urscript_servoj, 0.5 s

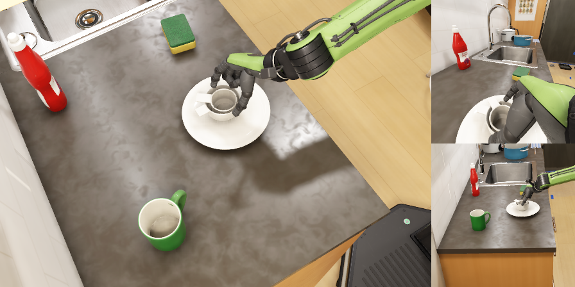R joints -14 46 89 -52 120, 432 -539 74, 53 3 -85, 4 -100 -1, 49, tips 15 3 125, 15 91 126, 6 43 74, -10 40 66. Torso joints 936. Camera 674 -81 843, -19 -43 -88, -87 50 -5
servoj([-0.2376, 0.8053, 1.5477, -0.9095, 2.0865])
rq_move(125)
set_thumb([0.015, 0.003, 0.125])
set_index([0.015, 0.091, 0.126])
set_middle([0.006, 0.043, 0.074])
set_ring([-0.010, 0.040, 0.066])
set_torso([0.936])

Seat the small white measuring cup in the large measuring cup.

servoj([-0.1652, 0.8305, 1.7507, -1.3954, 2.2672])
set_index([0.015, 0.092, 0.126])
set_middle([0.006, 0.044, 0.074])
